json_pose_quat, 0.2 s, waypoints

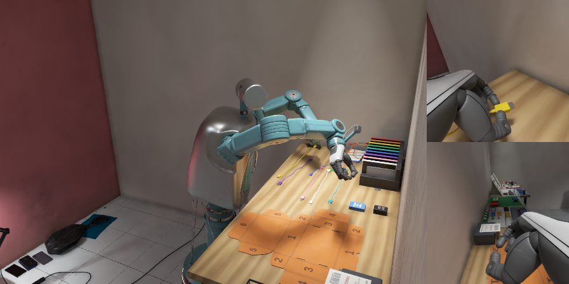R 587 -411 249, 57 -43 -71, -56 -82 4, 2, tips 17 35 107, 18 60 108, 6 43 74. L 490 391 57, 37 49 -79, 79 -61 0, 5, tips 18 -32 106, 18 -60 108, 7 -44 67. Base. Camera 404 -1581 804, -24 91 -34, 97 24 -5
{"right": {"position": [0.587, -0.411, 0.249], "rotation": [0.133, 0.885, -0.265, 0.359], "gripper": 0.002, "thumb": [0.017, 0.035, 0.107], "index": [0.018, 0.060, 0.108], "middle": [0.006, 0.043, 0.074]}, "left": {"position": [0.490, 0.391, 0.057], "rotation": [0.144, -0.848, -0.419, -0.292], "gripper": 0.005, "thumb": [0.018, -0.032, 0.106], "index": [0.018, -0.060, 0.108], "middle": [0.007, -0.044, 0.067]}, "base": [0.000, 0.000, 0.000]}

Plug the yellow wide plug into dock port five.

{"right": {"position": [0.587, -0.410, 0.249], "rotation": [0.130, 0.885, -0.265, 0.359], "thumb": [0.017, 0.035, 0.106], "index": [0.019, 0.060, 0.108], "middle": [0.006, 0.044, 0.074]}, "left": {"position": [0.523, 0.371, 0.062], "rotation": [0.106, -0.894, -0.309, -0.307], "gripper": 0.003, "thumb": [0.017, -0.033, 0.106], "index": [0.018, -0.056, 0.106]}, "base": [0.000, 0.000, -0.001]}
